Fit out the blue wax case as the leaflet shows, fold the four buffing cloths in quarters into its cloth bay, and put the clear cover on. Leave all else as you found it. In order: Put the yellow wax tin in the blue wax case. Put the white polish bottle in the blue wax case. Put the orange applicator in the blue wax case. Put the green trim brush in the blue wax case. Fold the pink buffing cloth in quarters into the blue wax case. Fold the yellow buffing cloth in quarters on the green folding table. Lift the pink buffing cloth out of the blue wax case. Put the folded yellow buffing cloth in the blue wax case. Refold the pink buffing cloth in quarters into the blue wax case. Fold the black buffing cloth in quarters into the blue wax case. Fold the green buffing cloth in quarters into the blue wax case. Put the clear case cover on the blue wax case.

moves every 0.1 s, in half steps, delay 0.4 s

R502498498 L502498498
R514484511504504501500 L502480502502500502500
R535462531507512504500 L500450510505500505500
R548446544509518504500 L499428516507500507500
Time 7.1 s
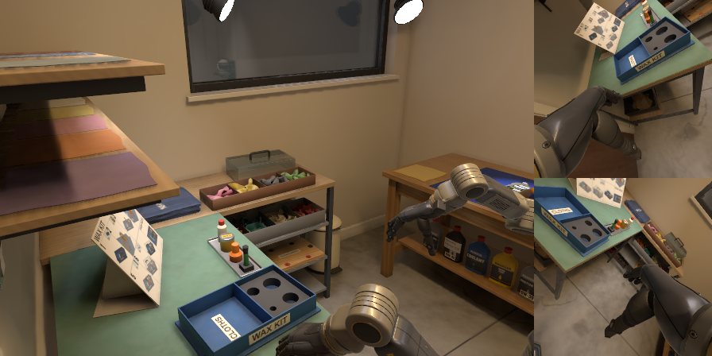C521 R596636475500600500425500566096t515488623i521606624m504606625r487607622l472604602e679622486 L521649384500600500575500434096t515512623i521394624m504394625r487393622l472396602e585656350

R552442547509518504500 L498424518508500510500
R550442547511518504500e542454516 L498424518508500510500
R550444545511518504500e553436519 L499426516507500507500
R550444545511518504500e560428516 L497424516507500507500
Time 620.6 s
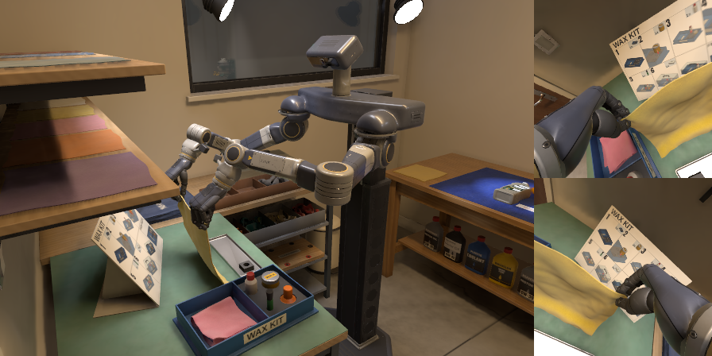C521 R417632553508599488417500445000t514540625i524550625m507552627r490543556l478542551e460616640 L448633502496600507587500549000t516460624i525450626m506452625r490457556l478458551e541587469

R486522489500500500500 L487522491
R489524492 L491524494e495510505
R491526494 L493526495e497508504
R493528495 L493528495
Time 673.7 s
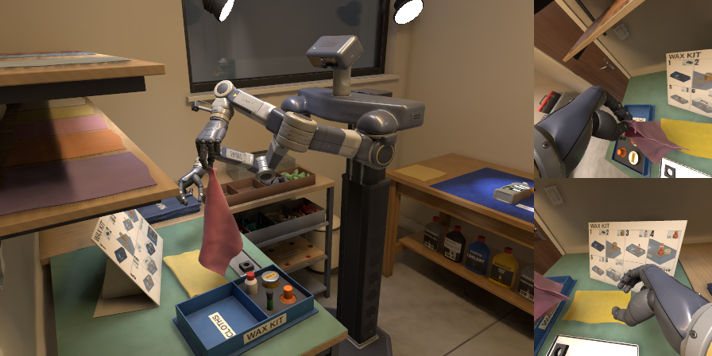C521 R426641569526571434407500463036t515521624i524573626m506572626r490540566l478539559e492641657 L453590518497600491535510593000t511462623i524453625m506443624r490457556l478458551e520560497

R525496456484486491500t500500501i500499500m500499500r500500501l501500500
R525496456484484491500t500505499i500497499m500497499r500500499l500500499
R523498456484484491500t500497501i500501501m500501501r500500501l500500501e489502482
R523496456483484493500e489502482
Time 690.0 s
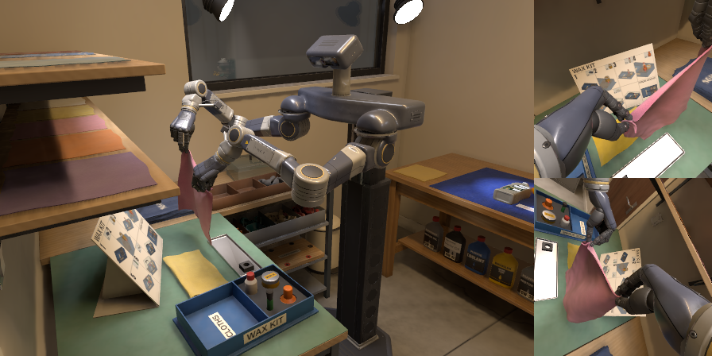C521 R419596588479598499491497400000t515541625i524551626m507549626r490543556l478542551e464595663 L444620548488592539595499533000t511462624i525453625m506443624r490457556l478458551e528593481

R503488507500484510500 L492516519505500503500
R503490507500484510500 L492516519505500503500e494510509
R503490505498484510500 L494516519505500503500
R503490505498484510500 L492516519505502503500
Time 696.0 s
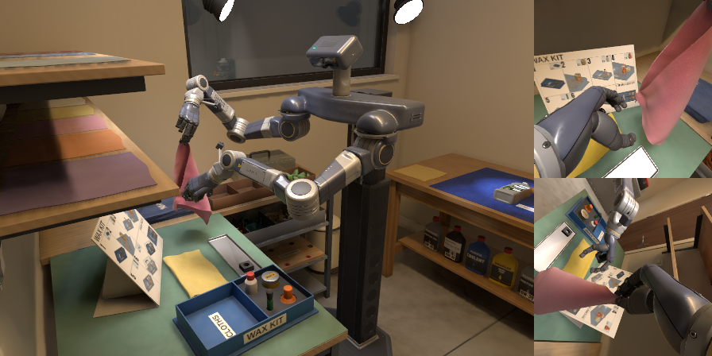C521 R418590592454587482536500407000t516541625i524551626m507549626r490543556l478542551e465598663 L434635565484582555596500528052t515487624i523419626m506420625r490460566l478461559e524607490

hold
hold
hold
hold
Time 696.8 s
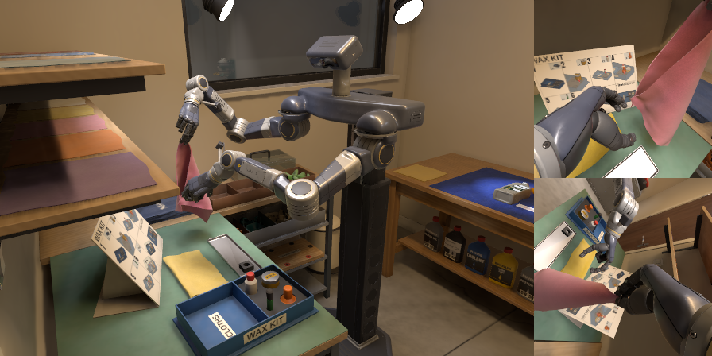C521 R418590592454587482536500407000t516541625i524551626m507549626r490543556l478542551e465598663 L434635565484582555596500528052t515487624i523419626m506420625r490460566l478461559e524607490

hold
hold
hold
hold
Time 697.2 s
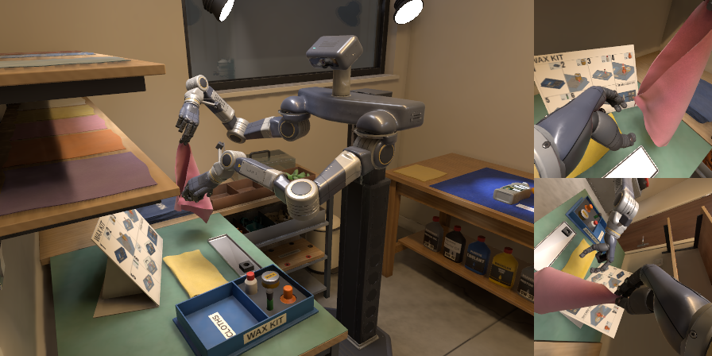C521 R418590592454587482536500407000t516541625i524551626m507549626r490543556l478542551e465598663 L434635565484582555596500528052t515487624i523419626m506420625r490460566l478461559e524607490

hold
hold
hold
hold
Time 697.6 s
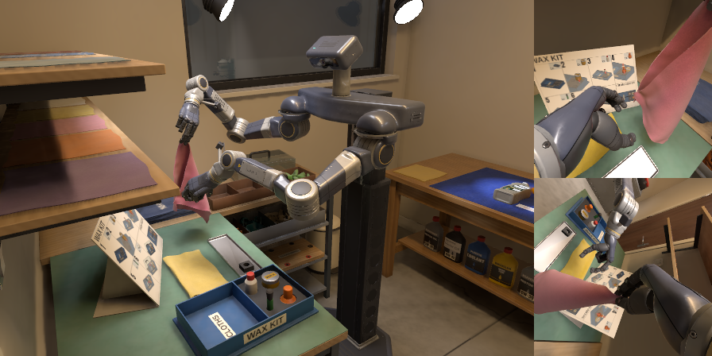C521 R418590592454587482536500407000t516541625i524551626m507549626r490543556l478542551e465598663 L434635565484582555596500528052t515487624i523419626m506420625r490460566l478461559e524607490

hold
hold
hold
hold
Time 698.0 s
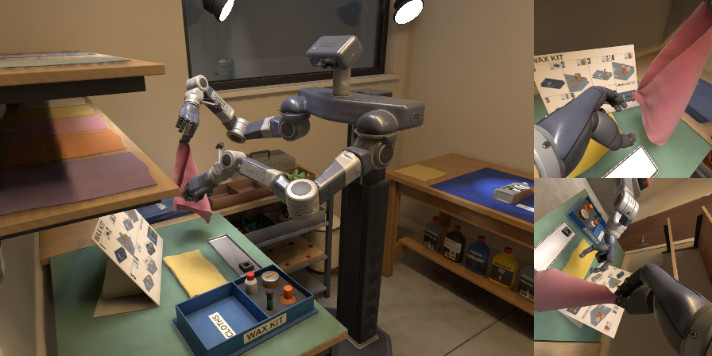C521 R418590592454587482536500407000t516541625i524551626m507549626r490543556l478542551e465598663 L434635565484582555596500528052t515487624i523419626m506420625r490460566l478461559e524607490

hold
hold
hold
hold
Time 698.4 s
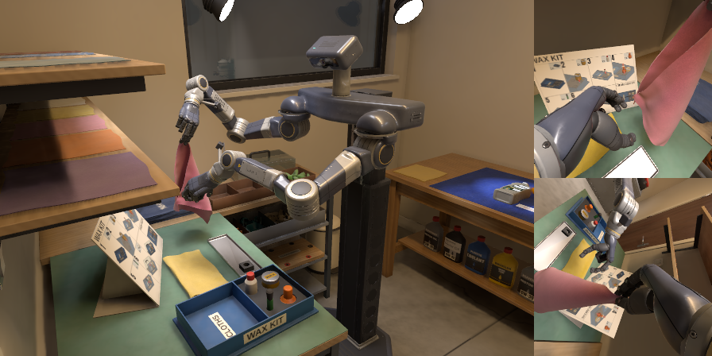C521 R418590592454587482536500407000t516541625i524551626m507549626r490543556l478542551e465598663 L434635565484582555596500528052t515487624i523419626m506420625r490460566l478461559e524607490

hold
hold
hold
hold
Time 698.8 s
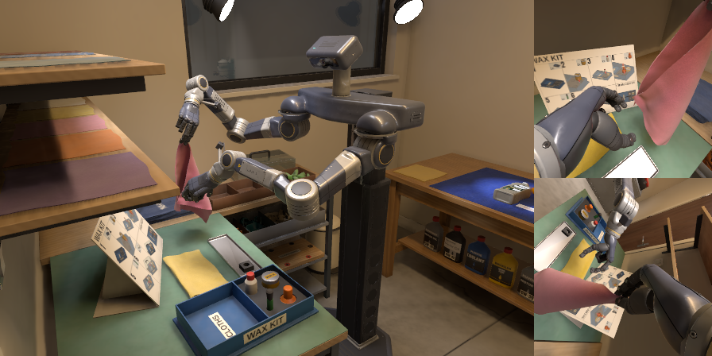C521 R418590592454587482536500407000t516541625i524551626m507549626r490543556l478542551e465598663 L434635565484582555596500528052t515487624i523419626m506420625r490460566l478461559e524607490

hold
hold
L503504495498504502500e501494496
L503510486495510503500
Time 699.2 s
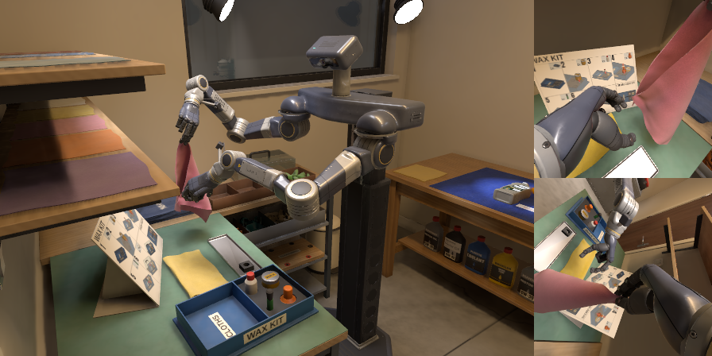C521 R418590592454587482536500407000t516541625i524551626m507549626r490543556l478542551e465598663 L434635565484582555596500528052t515487624i523419626m506420625r490460566l478461559e524607490

L504516478493518505500
L505520474489524504500
L505522473487524504500
L505522473489524506500
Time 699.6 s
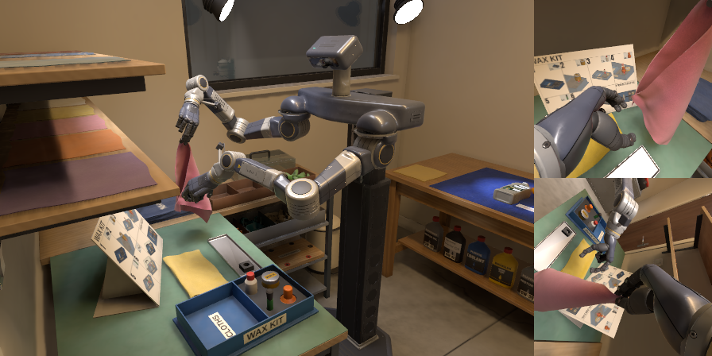C521 R418589592454587482536500407000t516541625i524551626m507549626r490543556l478542551e465598663 L434636564485583554597502525052t515487624i523419626m506420625r490460566l478461559e525606489

L505524474489526506500
L505522473487526506500
L505522473487524506500
L505524474489524506500
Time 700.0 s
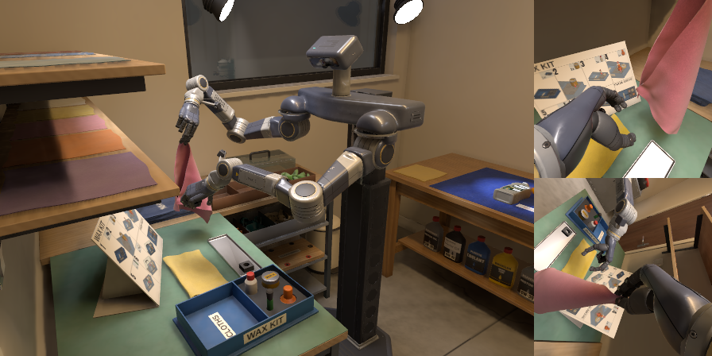C521 R418590592454587482536500407000t516541625i524551626m507549626r490543556l478542551e465598663 L435642557492587548600507504052t515487624i523419626m506420625r490460566l478461559e527608486

L500524478489526506500e500504502
L498522479487524506500
L498522479487524506500
L500524480489526506500
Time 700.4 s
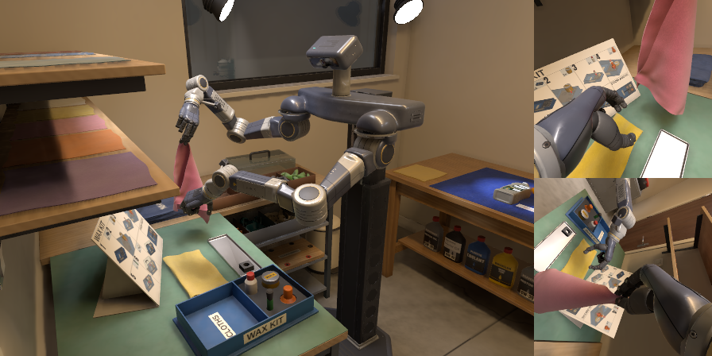C521 R418590592454587482536500407000t516541625i524551626m507549626r490543556l478542551e465598663 L435647552496591541599510487052t515487624i523419626m506420625r490460566l478461559e529609484

L498522479489526506500
L498524479487524506500
L496524479487524506500
L496524479487526506500
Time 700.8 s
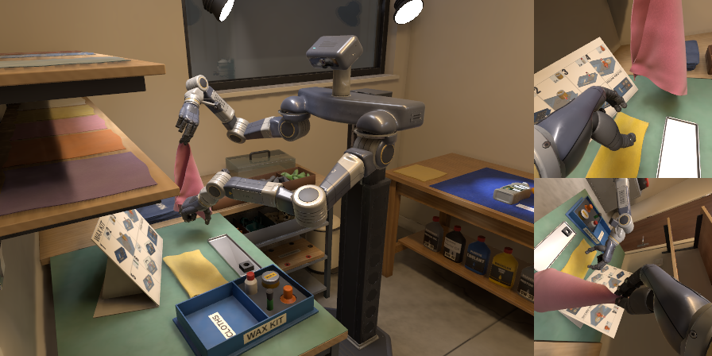C521 R418590592454587482536500407000t516541625i524551626m507549626r490543556l478542551e465598663 L434652547500594533594512468052t515487624i523419626m506420625r490460566l478461559e529611486

L498522479487526506500
L498522479489524506500
L498524479489524506500
L498524479487524506500
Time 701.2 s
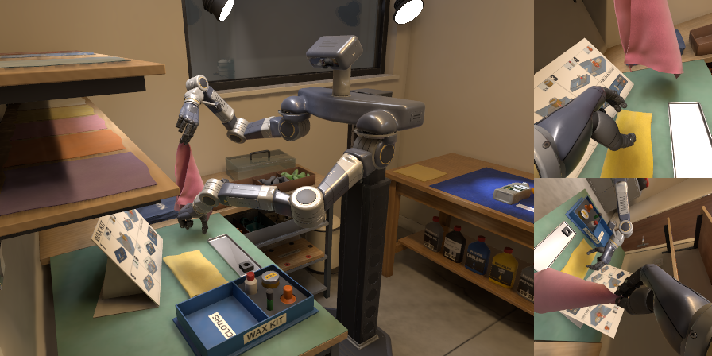C521 R418590592454587482536500407000t516541625i524551626m507549626r490543556l478542551e465598663 L433659542502597523584511447052t515487624i523419626m506420625r490460566l478461559e527612489

L498524479487524506500
L498522479487526506500
L498524479487526506500
L498522481489524506500
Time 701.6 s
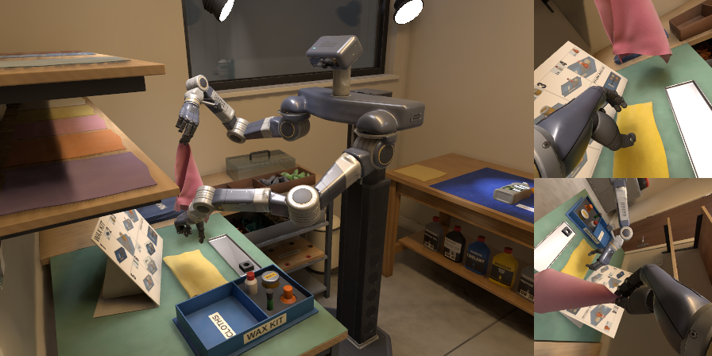C521 R418589592454587482536500407000t516541625i524551626m507549626r490543556l478542551e465598663 L432664537501599515574509434052t515487624i523419626m506420625r490460566l478461559e524613493

L501518484491518506500
L502512488493512505500
L503504495496506501500
L502498498
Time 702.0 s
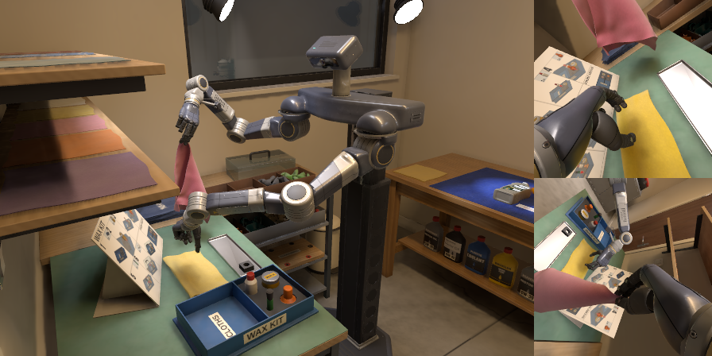C521 R418590592454587482536500407000t516541625i524551626m507549626r490543556l478542551e465598663 L430670532499600505559505419052t515487624i523419626m506420625r490460566l478461559e520611498

hold
hold
L504498499
R502496498 L504504499
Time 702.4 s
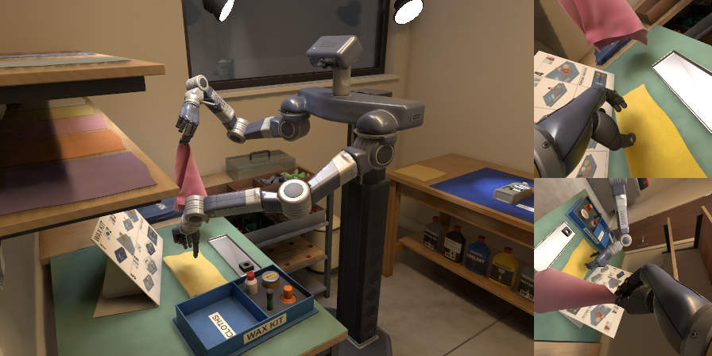C521 R418589592454587482536500407000t516541625i524551626m507549626r490543556l478542551e465598663 L430671531498600502555503417052t515487624i523419626m506420625r490460566l478461559e519611500

Re496498499 L504514499e495508503
Re494502499 L504522501e496520501
Re493506496 L504528501e498528502
Re491506492 L504528501e497532504
R504496501e491506492 L504530499e497532505
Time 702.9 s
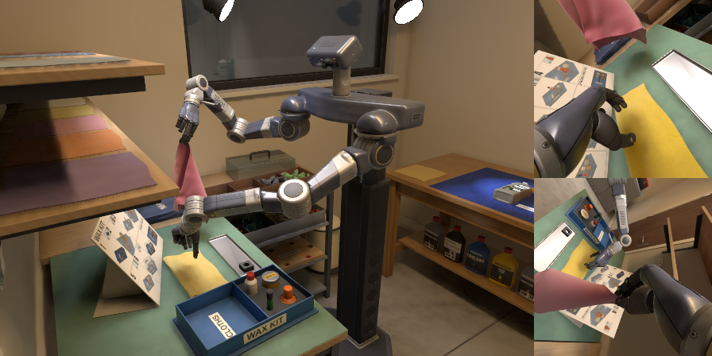C521 R418589592454587482536500407000t516541625i524551626m507549626r490543556l478542551e465598663 L430672531498600502555503417052t515487624i523419626m506420625r490460566l478461559e519612500

R504498501e493508495 L504526499e497528505
Re495506495 L504518501e497520504
L504508501
hold
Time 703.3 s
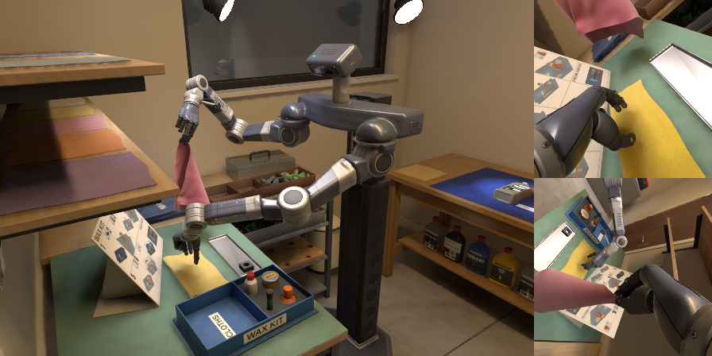C521 R418589592454587482536500407000t516541625i524551626m507549626r490543556l478542551e463599662 L430679531498600502555503417052t515487624i523419626m506420625r490460566l478461559e519619500

hold
hold
hold
hold
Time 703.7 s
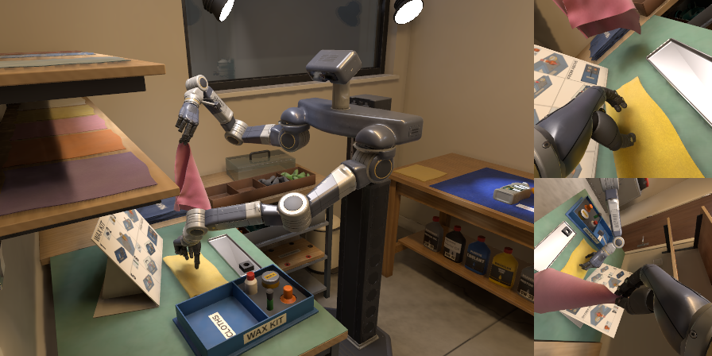C521 R418589592454587482536500407000t516541625i524551626m507549626r490543556l478542551e463600662 L430682531498600502555503417052t515487624i523419626m506420625r490460566l478461559e519621500

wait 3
L504502499
L504508499
L504512501
L504516501
L504518501
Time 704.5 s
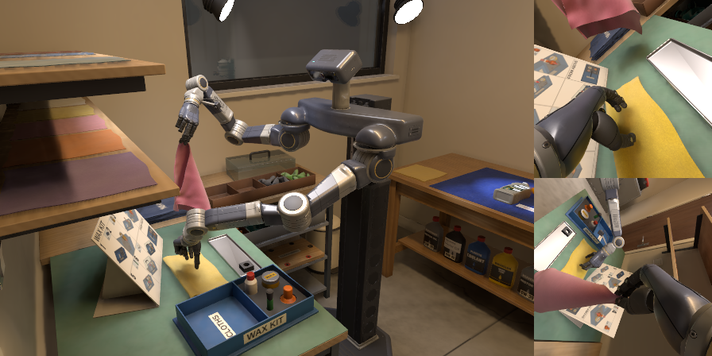C521 R418589592454587482536500407000t516541625i524551626m507549626r490543556l478542551e463600662 L430682531498600502555503417052t515487624i523419626m506420625r490460566l478461559e519622500

L504518499
L504516499
L504516501
L504510501
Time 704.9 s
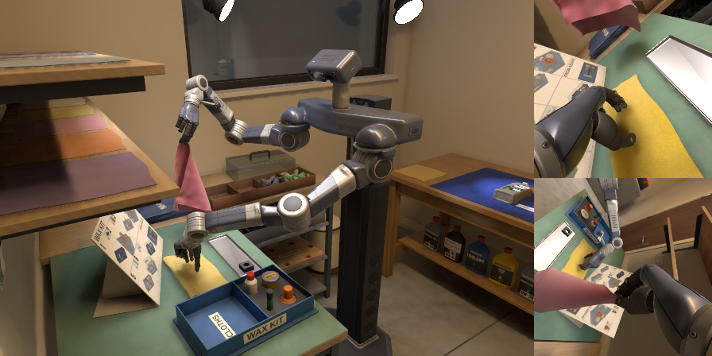C521 R418589592454587482536500407000t516541625i524551626m507549626r490543556l478542551e463600662 L430686531498600502555503417052t515487624i523419626m506420625r490460566l478461559e519623502

L504504501
L504504499t500499500
hold
hold
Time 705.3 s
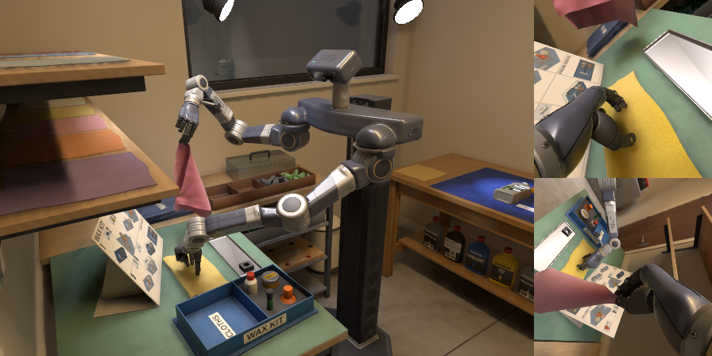C521 R418589592454587482536500407000t516541625i524551626m507549626r490543556l478542551e463600662 L430689531498600502555503417053t515488624i523420626m506420625r490460566l478461559e519624503

Lt500497500i500503499m500502500
Lt500489500i500511500m500511500
L504502499t500488500i500512500m500511500
Lt500496500i500503500m500503500
Lt501487498i500504499m500504499r500499499l501500499
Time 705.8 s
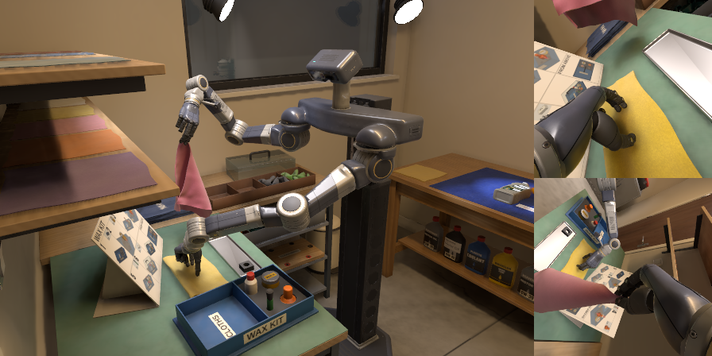C521 R418589592454587482536500407000t516541625i524551626m507549626r490543556l478542551e463600662 L430689531498600502555503417052t515488624i523420625m506420625r490460566l478461559e518624504

Lt502475494i499510497m500510496r500500497l501499498
Lt503465489i498516496m499515495l501499497
Lt503472491i499514497m499513496r500500497
Lt501487496r500500497l500500498
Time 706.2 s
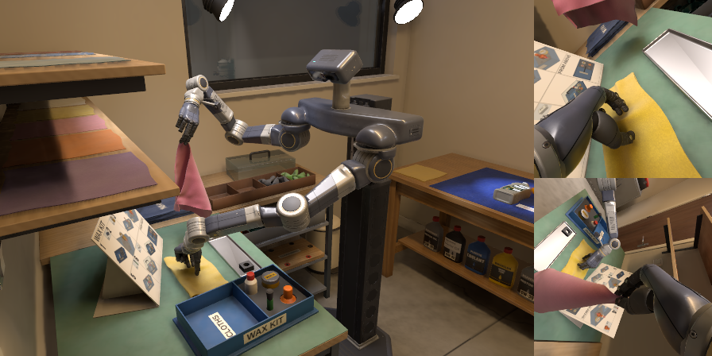C521 R418589592454587482536500407000t516541625i524551626m507549626r490543556l478542551e463600662 L430689531498600502555503417036t515480624i523430625m506429625r490460565l479461559e518624504

Lt500498501i500505500m500503501r500500497l500500498
Lt499501502i500503500m501502501r500500497l500500498
Lt499504502i500502500m501501501r500500497l500499498
Li500503500m500502501l500499498
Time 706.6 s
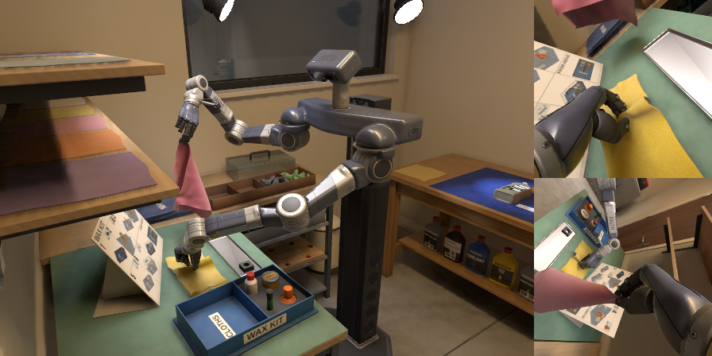C521 R418589592454587482536500407000t516541625i524551626m507549626r490543556l478542551e463600662 L430690531498600502555503417003t517458619i523440623m505440622r490460562l479460556e518624504

Lt499502501i500502500m500501501r500499498l500499498
Lt499503501i500501500
Lt499504501r499498500
Lt499501501i500502500r499499502l500501502
Lt500493499i499505499m500504499
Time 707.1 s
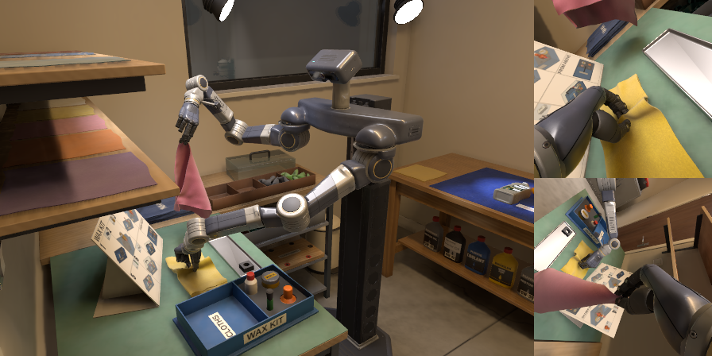C521 R418589592454587482536500407000t516541625i524551626m507549626r490543556l478542551e463600662 L430690531498600502555503417006t516462622i523441624m506441624r490460558l478459553e518624504

Lt501484494i499509497m500508496r500500501l500500501
Lt502481492i498511496m499510495r500499498l501499499
Lt501482492i498511496m499510496l501499498
Lt501483493r500499498
Lr500499498l500499498
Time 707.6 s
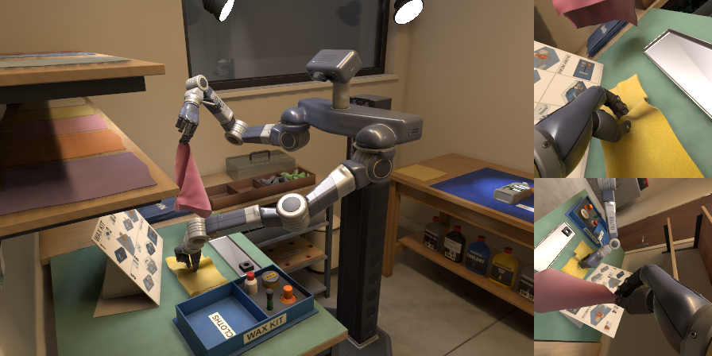C521 R418589592454587482536500407000t516541625i524551626m507549626r490543556l478542551e463600662 L430690531498600502555503417003t516461622i523442624m506443624r490458559l478460554e518624504

Lt501482493i499511496m500509496
Li499512496
hold
L504492499t501481492m499510495
L504484499i498513496
L504472499m499510495
L504464501m500510495
L504460501t501480491m500510495
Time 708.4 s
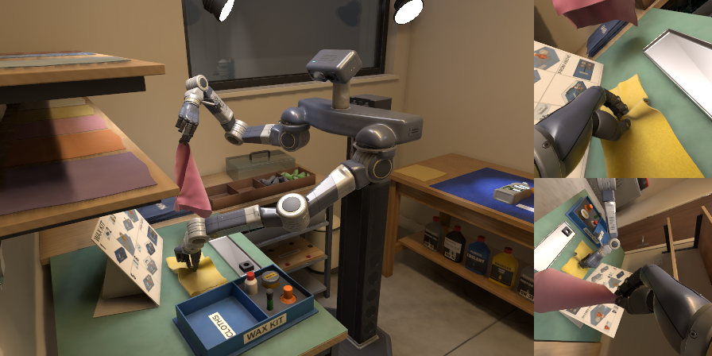C521 R418589592454587482536500407000t516541625i524551626m507549626r490543556l478542551e463600662 L430689531498600502555503417001t517460622i524443625m506444624r490457556l478458551e519624503

L504460499t501479491
L504460499i497513495m499510495
L504462499
L504464499
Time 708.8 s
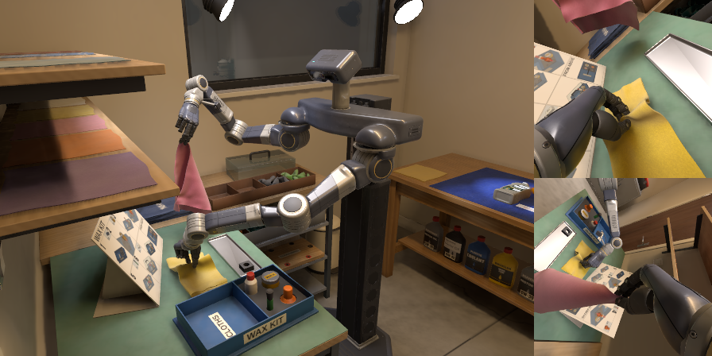C521 R418589592454587482536500407000t516541625i524551626m507549626r490543556l478542551e463600662 L430683531498600502555503417000t517460623i524444625m506446624r490457556l478458551e519622500

L504464501m500510495e498480491
L504464499t501478491
L504462499
R504498499 L504462499m498511495
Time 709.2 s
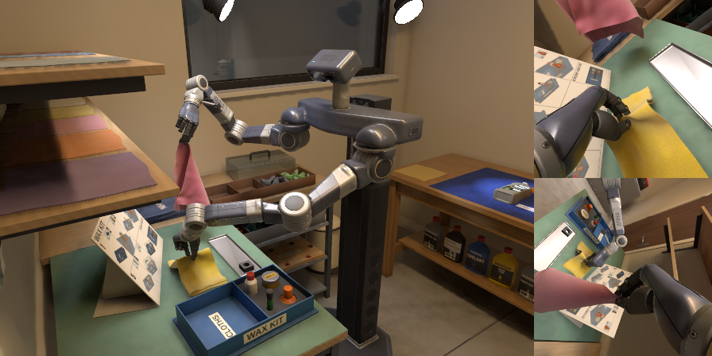C521 R418589592454587482536500407000t516541625i524551626m507549626r490543556l478542551e463600662 L430675531498600502555503417000t517461623i525445625m506446624r490457556l478458551e520620497

L504462499i496514494
L505464497t501478490
L504464499
L504464499
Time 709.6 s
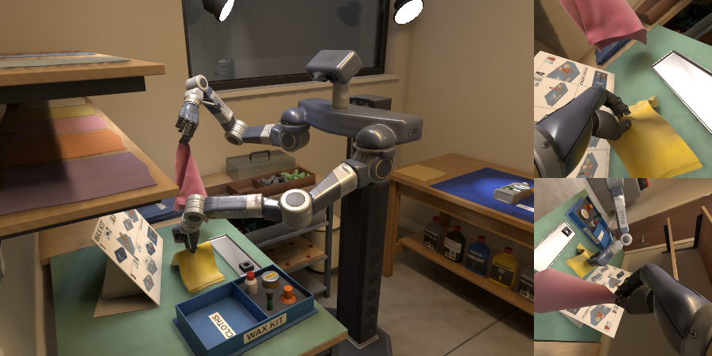C521 R418589592454587482536500407000t516541625i524551626m507549626r490543556l478542551e463600662 L430667531498600502555503417000t517460623i525444626m507446625r490457556l478458551e520616495

L504462499
L504460499
L504462499
L504464499e496478499
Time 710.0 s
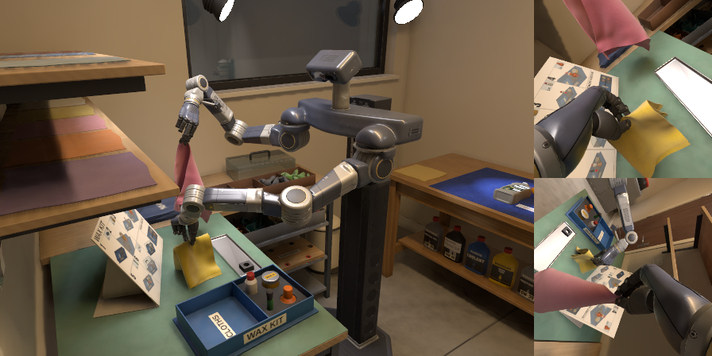C521 R418589592454587482536500407000t516541625i524551626m507549626r490543556l478542551e463600662 L431659530498600502555503417000t517460623i524444626m505447625r490457556l478458551e520613494

L504464499e494474499
L505472497
L504480499
hold
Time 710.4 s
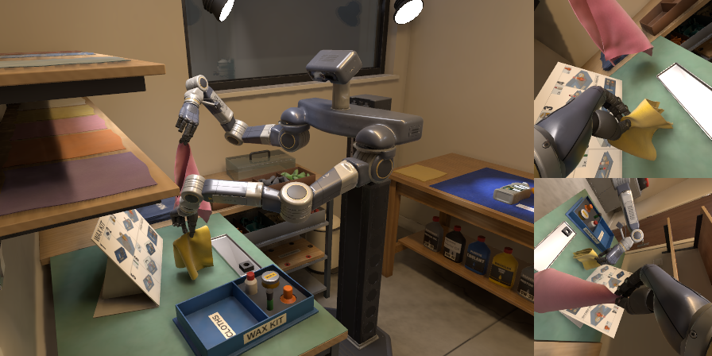C521 R418589592454587482536500407000t516541625i524551626m507549626r490543556l478542551e463600662 L431652530498600502555503417000t517460623i524444626m505447625r490457556l478458551e519609493

hold
hold
hold
hold
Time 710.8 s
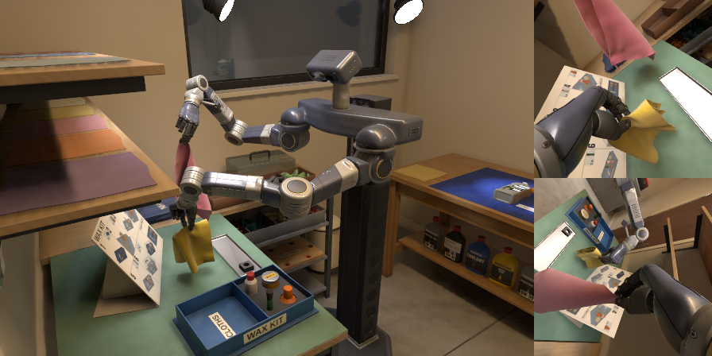C521 R418589592454587482536500407000t516541625i524551626m507549626r490543556l478542551e463600662 L431647530498600502555503417000t517460623i524444626m505447625r490457556l478458551e519606492

hold
hold
hold
hold
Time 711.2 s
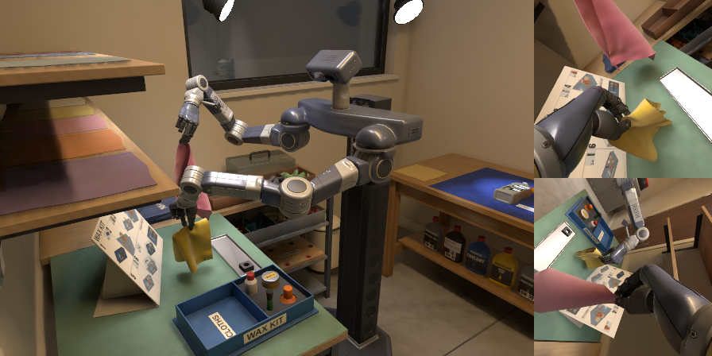C521 R418589592454587482536500407000t516541625i524551626m507549626r490543556l478542551e463600662 L431647530498600502555503417000t517460623i524444626m505447625r490457556l478458551e519606492

hold
hold
hold
hold
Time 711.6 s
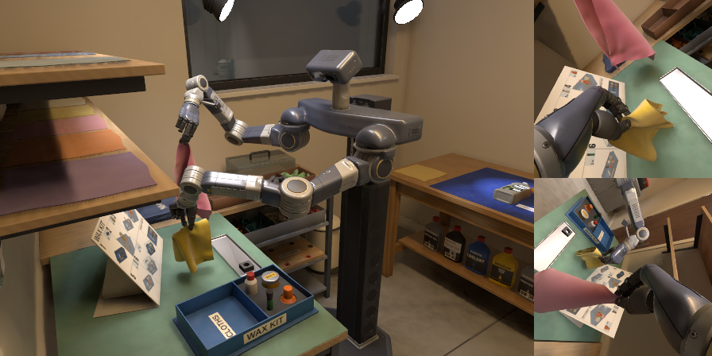C521 R418589592454587482536500407000t516541625i524551626m507549626r490543556l478542551e463600662 L431647530498600502555503417000t517460623i524444626m505447625r490457556l478458551e519606492

hold
hold
hold
hold
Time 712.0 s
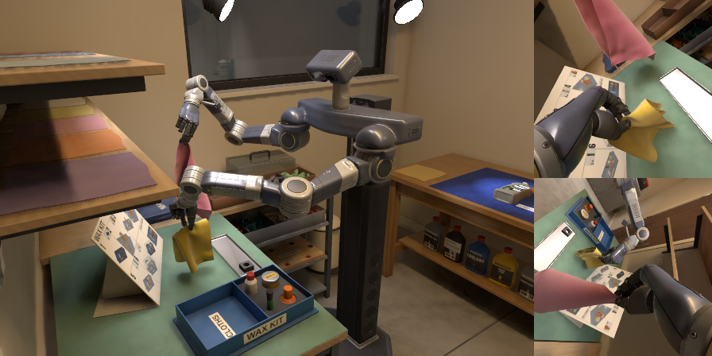C521 R418589592454587482536500407000t516541625i524551626m507549626r490543556l478542551e463600662 L431647530498600502555503417000t517460623i524444626m505447625r490457556l478458551e519606492

hold
hold
hold
hold
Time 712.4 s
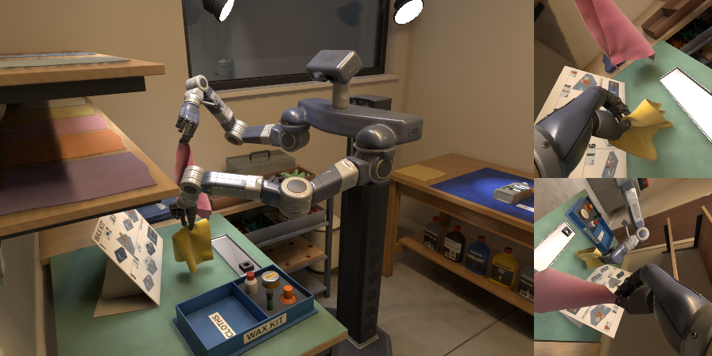C521 R418589592454587482536500407000t516541625i524551626m507549626r490543556l478542551e463600662 L431647530498600502555503417000t517460623i524444626m505447625r490457556l478458551e519606492

L506498491
L508502479
L510506469502500500500
L511508463
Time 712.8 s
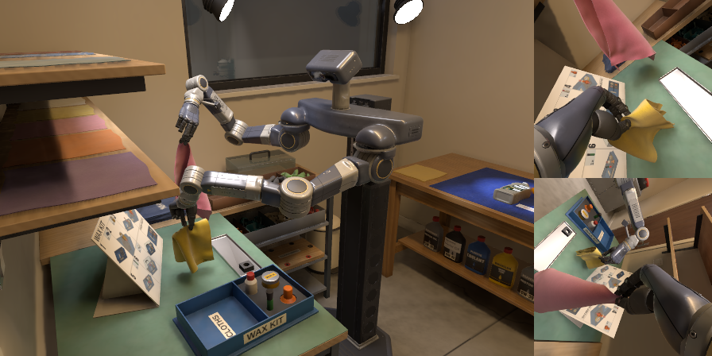C521 R418589592454587482536500407000t516541625i524551626m507549626r490543556l478542551e463600662 L431647530498600502555503417000t517460623i524444626m505447625r490457556l478458551e519606492

L512508460500498500500
L512508460500498500500
L512508462502498500500
L510508459
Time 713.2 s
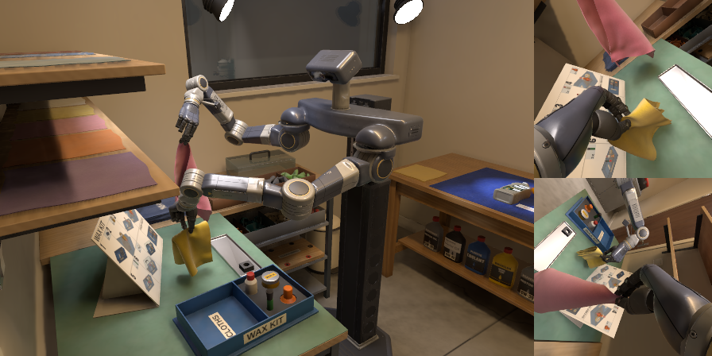C521 R418589592454587482536500407000t516541625i524551626m507549626r490543556l478542551e463600662 L432648524498600503555504417000t517460623i524444626m505447625r490457556l478458551e521607490

L510508459500498500500
L512508462
L514508460500498500500
L512508460
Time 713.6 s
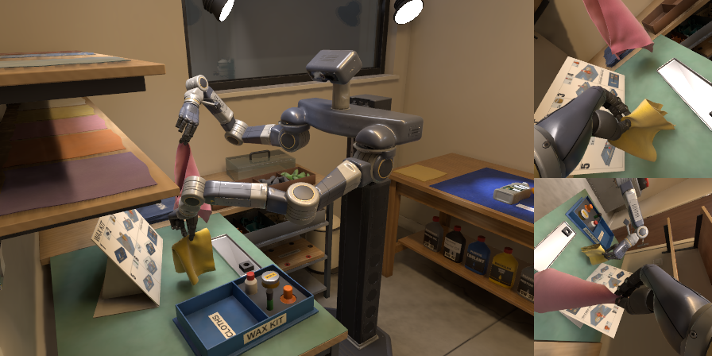C521 R418589592454587482536500407000t516541625i524551626m507549626r490543556l478542551e463600662 L434651514497600504557504418000t517460623i524444626m505447625r490457556l478458551e524609487

L512508462502498500500e506494491
L512506462e507496493
L514506460500498502500e508502491
L518508463502498502500
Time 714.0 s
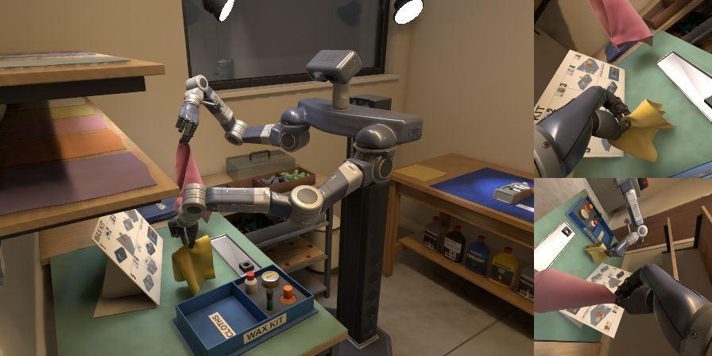C521 R418589592454587482536500407000t516541625i524551626m507549626r490543556l478542551e463600662 L436653506498600504558505418000t517460623i524444626m505447625r490457556l478458551e526610484

L522508462504500503500
L526506462504500503500
L525506464504500503500
L525506468505500503500
